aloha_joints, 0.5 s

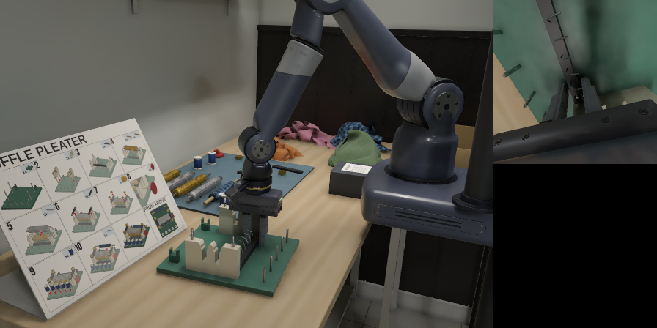R joints -39 55 98 0 27 -58, 375 255 28, -1 0 -100, 99 11 -1, 24. Torso joints 578. Base. Camera 5 1119 510, 40 -87 -31, -91 -42 2
[-0.677, 0.964, 1.714, 0.007, 0.470, -1.006, 0.22, 0.578, 0.000, 0.000, 0.000]

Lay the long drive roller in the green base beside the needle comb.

[-0.667, 0.794, 1.738, 0.005, 0.616, -1.014, 0.22, 0.578, 0.000, 0.000, 0.000]
